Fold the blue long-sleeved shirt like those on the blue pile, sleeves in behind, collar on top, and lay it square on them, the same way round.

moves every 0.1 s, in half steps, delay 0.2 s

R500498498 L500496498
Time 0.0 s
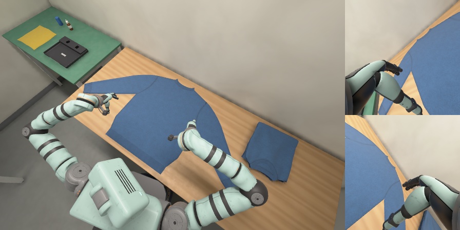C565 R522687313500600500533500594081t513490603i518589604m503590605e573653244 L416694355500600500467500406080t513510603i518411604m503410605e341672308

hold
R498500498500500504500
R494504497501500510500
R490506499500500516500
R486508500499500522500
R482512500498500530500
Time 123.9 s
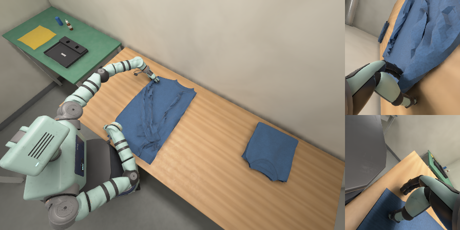C565 R394759337499600501417498556051t512507605i517570605m503570605e444726260 L466759450518597519418505557051t512493604i517430605m503430606e387698411

R503502494t500505500i500495500m500495500 L503498492i500505500m500506500e504516497
R505502495t500505500i500495500m500495500 L503498494t500495500i500505500m500506500e509510495
R505502495i500495500m500495500 L503498494i500505500m500506500e507508495
R505502495t500504500i500495500m500495500 L503498494t501496500i501505500m500506500e507510495
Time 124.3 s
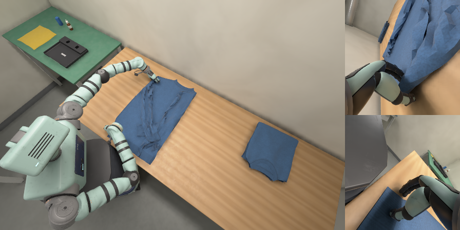C565 R395759337499600501417498556041t512511604i517564605m503564605e445726260 L467759449518597519418505557040t512489604i517435605m503436606e388699411

R505502495t500504500i500495500m500495500 L503498494t501496500i500505500m500506500e509510495
Rt500504500i501495500m500495500 L503498494t501495500i500505500m500506500e507508495
R504502497t500504500i501495500m500495500 L503498494i500505500m500506500e509508495
R505502495i500495500m500495500 L503498494t500495500i500505500m500506500e507508495
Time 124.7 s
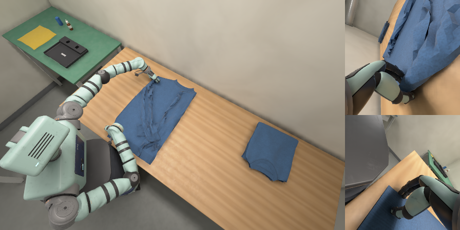C565 R396759336499600501417498556030t512516604i517559605m503558605e446726259 L468759449518597519418505557031t512485604i518440605m503443606e388700410

R505502495t500504501i500495500m500495500 L503498494t500495500i500505500m500506500e507508495
R505502495i500494500m500495500 L503498494t500495500i500505500m500506499e507508495
R505502495t500503501i500494500m500495500 L503498494t500495500i500506500m500506499e507508495
R503502494t500504500i500494500m500495500 Lt500495500i500506500m500506500e507508495
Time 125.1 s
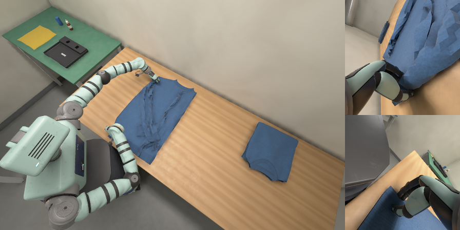C565 R397760335499600501417498556020t512520604i518553605m503552605e446726258 L469759448519597518418505557019t513480605i517445605m503450606e388701410

R503502494t500504500i500494500m500495500 L503498494t500495500i500506500m500505500
R505502495t500505500i500494500m500494500 L503500494t500495500i500507500m500505500
R504502497i500493499m500494500 L503500494t500494500i501507500m500505500
R504502497t500504500i500493498m500494499 Lt500494500i501508499
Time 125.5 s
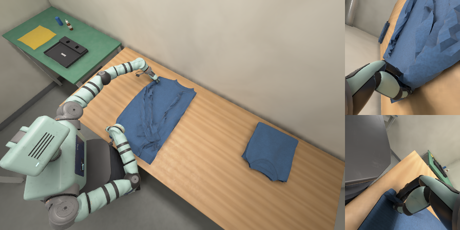C565 R398759335499600501417498556010t512525604i518547606m503548606e447726257 L470759447519597518418505557010t513475605i517449606m503456606e389702410

R502502496t500505500m501493499 L500500496t500494500i500508498
Rt500505500 Lt500493499
Rt501508498i498493498m501495498 Lt500494499i499503499
Rt503523491i497483492m501490494 Lt501482493i498512495m501506496
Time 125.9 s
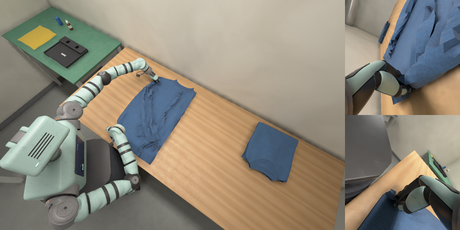C565 R399759334498600501417498556001t512528605i519542605m503543606e447726256 L471759447519597518418505557000t513471605i518456606m503461606e389702409

Rt505535481i495475486m501485491 Lt504469485i497521489m502511493
Rt506538478i496473483m501483490 Lt506461476i497528483m502514490
hold
Li497526484m502513491
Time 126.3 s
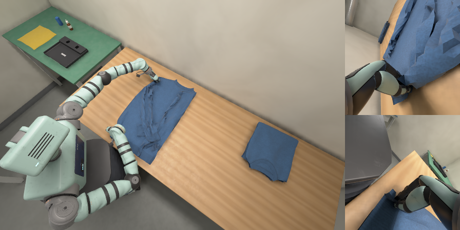C565 R399759334498600501417498556000t512529605i518540605m503542607e447726256 L471759447518597519418505557000t512469605i517458605m503461606e389703409

Rt506539477
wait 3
R500498496 L498494498
R500492496 L500488498
R503486494 L502482496
R503478492 L503476494
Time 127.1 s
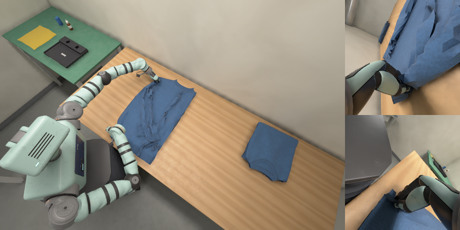C565 R399759334498600501417498556000t512529605i518540605m504542607e447726256 L471759447518597518418505557000t513468605i518458605m503462605e389702410

R501474490 L505470493
R503474490 L507470491
R507474491 L509470491
R509474491 L511472491
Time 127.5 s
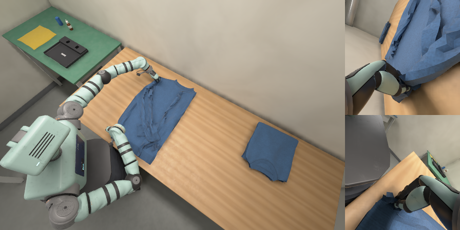C565 R400756333498600501417498556000t512529605i518540605m504542607e449724256 L472756447518597519418505557000t513468605i518458605m503462605e389700410

R509478489 L511474489
R509480489 L509478489
R507484491 L507482489500500498500
R505488495 L505486491
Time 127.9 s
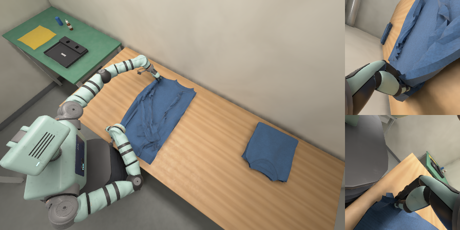C565 R402751332498600501417498556000t512529605i518540605m504542607e452721254 L474750445518597519418505557000t513468604i518458605m503462605e391698410

hold
R498496496
L498496496
hold
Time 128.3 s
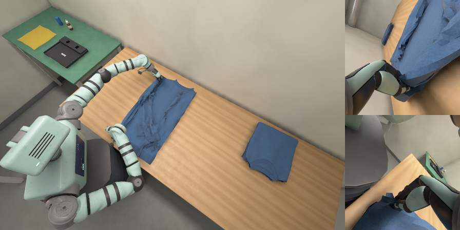C565 R403748330498600501417498556000t512529605i518540605m504542607e453719254 L476747444519596519418505557000t513468604i518458605m503462605e391697410

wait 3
L496496498
hold
L497496496
hold
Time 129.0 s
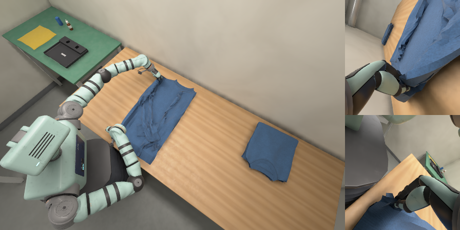C565 R403748330498600501417498556000t512529605i518540605m504542607e453719253 L476748444519596519418505557000t513468604i518458605m503462605e391697410

hold
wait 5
R502492496 L501490494502500500500
R505486493502500502500 L505484493504500500500
R510482487503500504500 L512476487506498501500
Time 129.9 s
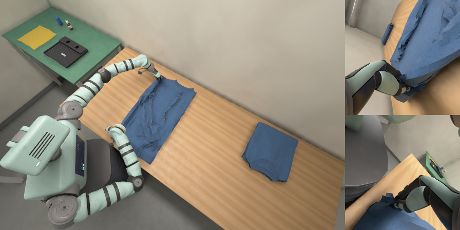C565 R403748330498600501417498556000t512529605i518540605m504542607e453719253 L476748444519596519418505557000t513468604i518458605m503462605e391697410

R514478484503500504500 L516474484508498499500
R518478482503500506500 L518474482510498499500
R523482481505500509500 L523478481510498499500
R527488479507500511500 L527482477510498501500
